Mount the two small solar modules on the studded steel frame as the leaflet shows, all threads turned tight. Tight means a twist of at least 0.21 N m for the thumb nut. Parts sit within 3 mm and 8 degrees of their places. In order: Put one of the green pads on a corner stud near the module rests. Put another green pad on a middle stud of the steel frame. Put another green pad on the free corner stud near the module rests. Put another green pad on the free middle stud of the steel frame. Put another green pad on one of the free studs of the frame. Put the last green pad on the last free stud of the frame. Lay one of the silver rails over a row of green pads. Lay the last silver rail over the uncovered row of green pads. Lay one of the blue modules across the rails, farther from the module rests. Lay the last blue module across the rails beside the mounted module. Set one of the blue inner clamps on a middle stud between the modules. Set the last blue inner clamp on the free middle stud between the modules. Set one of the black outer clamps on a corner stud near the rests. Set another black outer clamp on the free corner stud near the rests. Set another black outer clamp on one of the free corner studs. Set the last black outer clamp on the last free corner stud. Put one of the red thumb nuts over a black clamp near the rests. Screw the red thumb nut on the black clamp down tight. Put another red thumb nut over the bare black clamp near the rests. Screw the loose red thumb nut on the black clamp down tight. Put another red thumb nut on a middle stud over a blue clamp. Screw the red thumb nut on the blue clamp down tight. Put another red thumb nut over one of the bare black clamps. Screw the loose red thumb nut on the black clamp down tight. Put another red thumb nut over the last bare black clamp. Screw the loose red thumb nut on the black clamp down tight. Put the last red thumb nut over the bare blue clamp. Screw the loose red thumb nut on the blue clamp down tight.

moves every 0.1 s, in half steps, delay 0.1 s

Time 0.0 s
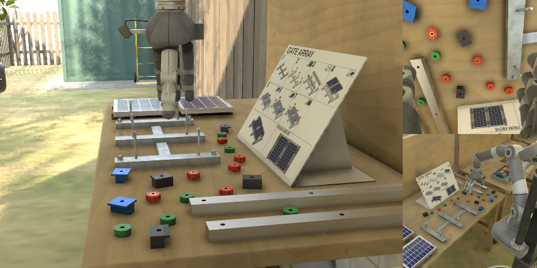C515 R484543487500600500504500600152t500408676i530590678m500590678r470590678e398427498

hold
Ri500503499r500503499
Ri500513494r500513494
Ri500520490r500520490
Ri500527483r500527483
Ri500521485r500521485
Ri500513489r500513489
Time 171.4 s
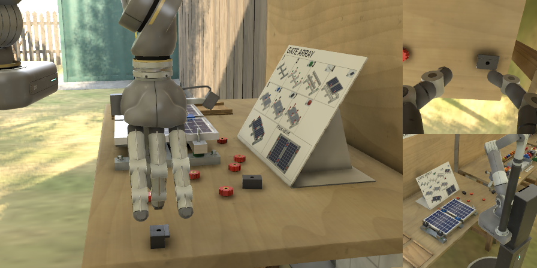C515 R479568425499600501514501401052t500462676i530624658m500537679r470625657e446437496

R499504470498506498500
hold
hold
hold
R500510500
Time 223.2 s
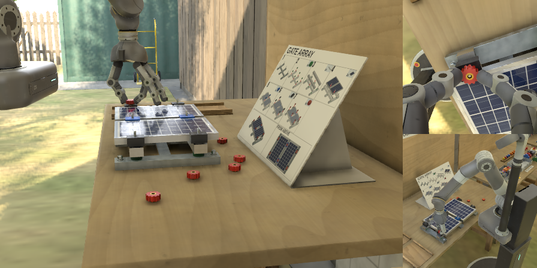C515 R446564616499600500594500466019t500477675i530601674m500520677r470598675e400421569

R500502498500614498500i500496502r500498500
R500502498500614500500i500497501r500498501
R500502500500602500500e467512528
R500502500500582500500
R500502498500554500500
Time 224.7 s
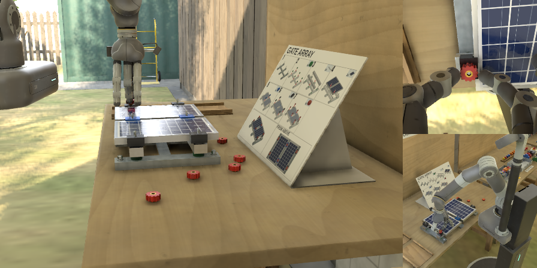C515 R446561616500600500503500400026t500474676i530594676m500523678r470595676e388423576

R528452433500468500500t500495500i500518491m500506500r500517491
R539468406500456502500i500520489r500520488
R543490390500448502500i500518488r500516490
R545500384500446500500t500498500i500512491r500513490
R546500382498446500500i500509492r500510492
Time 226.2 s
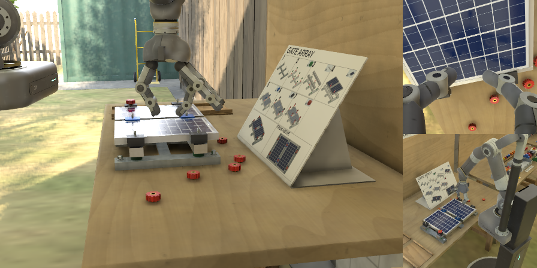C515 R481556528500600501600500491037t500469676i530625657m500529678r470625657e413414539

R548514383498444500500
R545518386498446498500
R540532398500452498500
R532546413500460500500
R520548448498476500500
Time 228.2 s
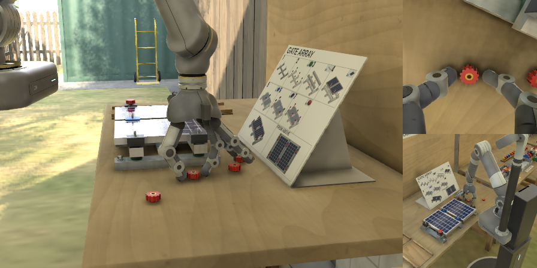C515 R495583493500600500589500546037t500469676i530625657m500529678r470625657e446432521

Rt500508500m500493500
Rt500503499i500499501m500495499r500498502
Rt500505499i500495505m500493498r500494506
Rt500505499i500491507m500493498r500493506
Ri500492507r500492506
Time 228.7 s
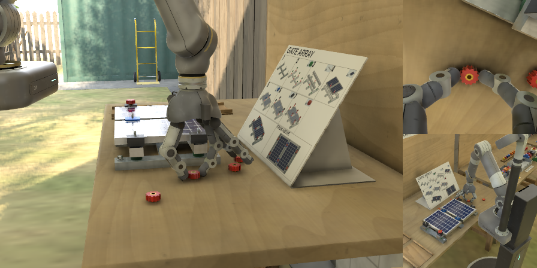C515 R495583493500600500589500546024t500474675i530621660m500522677r470621660e446432521

Ri500492506r500492506
Ri500492506m500495499r500492506
Rr500492505
Ri500495503r500493504
Rt500504499r500495503
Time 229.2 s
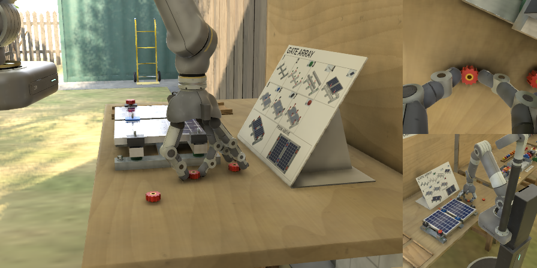C515 R495583493500600500589500546023t500475675i530610669m500521677r470608669e446432521

R500498500i500497502r500494503
R500492500i500496502m500494498r500494503
R500482500
R500458500
R500434504500496500500i500497501
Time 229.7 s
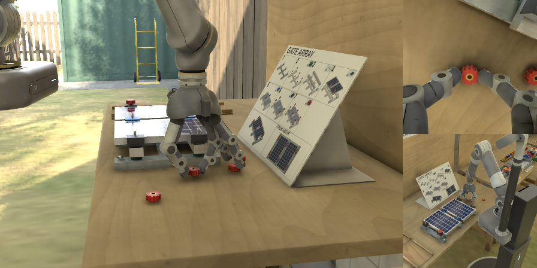C515 R495579493500600500589500546022t500476675i530603672m500521677r470601673e445431521

R497412528500480500500
R495404558500458500500
R492420592500434502500
R489442617500414502500
R489454630500406502500
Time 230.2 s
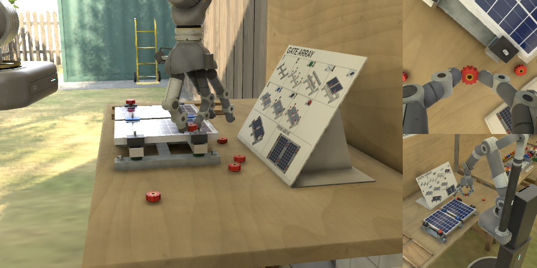C515 R493557509500600500564500577022t500476675i530601673m500521677r470601673e427419525

R489458630500406500500
R487464631500404500500
R487472631500404502500
R489482634500404502500e493498527
R489490636502402502500e503504530
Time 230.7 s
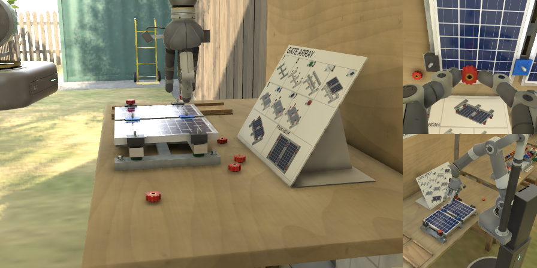C515 R490547545500600499477501597022t500476675i530601673m500521677r470601673e416414530

R489496636502402500500
R489504634502402500500
R489510634502402500500
R489514634500404500500
R487518633500404500500
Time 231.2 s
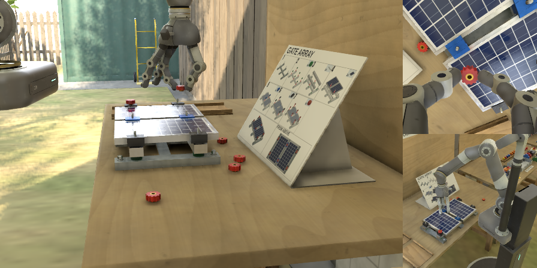C515 R486548582500600499407500537022t500476675i530601673m500521677r470601673e420417539

R487522631502404500500
R488526625502408500500e543540549
R489526615502414500500e543542545
R490520585502438500500e542536523
R496512550502464500500e534526504
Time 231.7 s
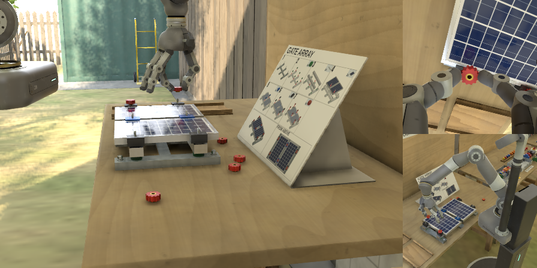C515 R483554617500600499412499453022t500476675i530601673m500521677r470601673e433427552

R500504522502482498500e521514494
R499500508502492498500e511506491
hold
hold
R500500500502502500500
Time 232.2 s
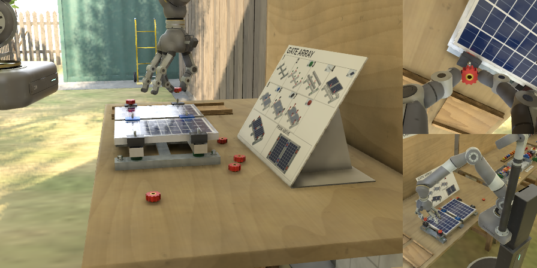C515 R482555622500600500419500442022t500476675i530601673m500521677r470601673e438432552

R500500500
R500502498
R500514498
R502526498
R502528500
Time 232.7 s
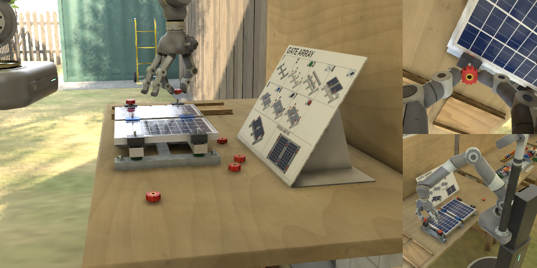C515 R483558622500600500418500443022t500476675i530601673m500521677r470601673e439432552

R500524500
R498520498
R500518498
hold
hold
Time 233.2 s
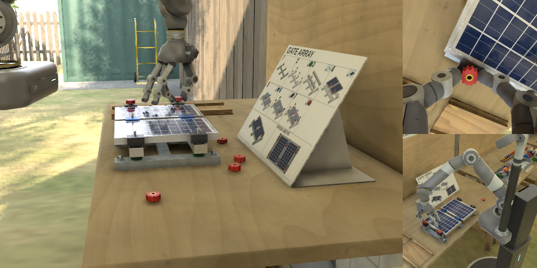C515 R483563622500600500418500443022t500476675i530601673m500521677r470601673e441435554

R500502500
hold
R500502500500504500500t500505499i500499501m500493498
R500502500500524500500t500506498i500497502m500491497r500497502
R498502502500550500500i500496502m500490497r500496502
R498502502500580500500t500506498i500496502r500496502
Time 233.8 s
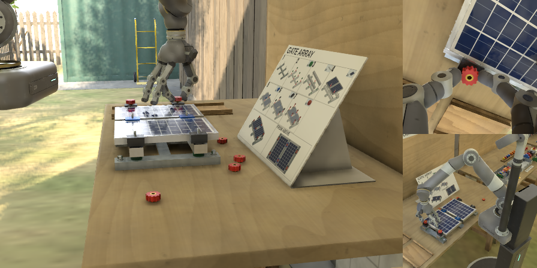C515 R483563622500600500414500449022t500476675i530600674m500521677r470600674e441435554

R498502502500602500500i500497501r500497501
R500502502500608500500r500498501
R500502502500610500500i500498501r500498501
R500502502500612500500e472496531
R500502502500612500500
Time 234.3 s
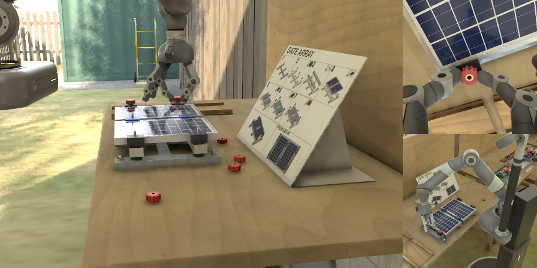C515 R483563622500600500407500537021t500476675i530595676m500521677r470595676e435433560

R500502502500612500500
R500502500500610500500
R500502500500610500500
R502502500500612500500
R502502500500612500500e472502531
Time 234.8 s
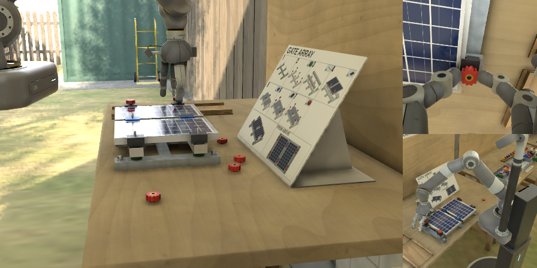C515 R483563622500600500487500599021t500476675i530595676m500520677r470595676e429432567

R500502500500610500500
R500502500500612500500
R500502498500614500500
R500502498500616500500
R500502500500618500500e468508535
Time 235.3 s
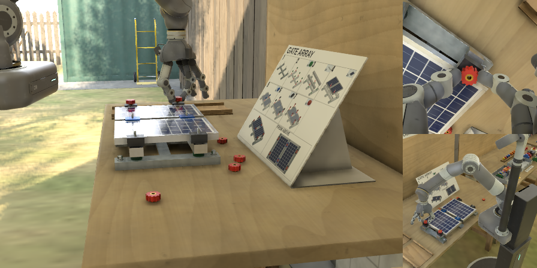C515 R483563622500600500581500558021t500476675i530595676m500520677r470595676e421433575

R500502498500616500500
R500502498500616500500
R498502498500616500500
R498502500500616500500
R498502500500616500500e463520538
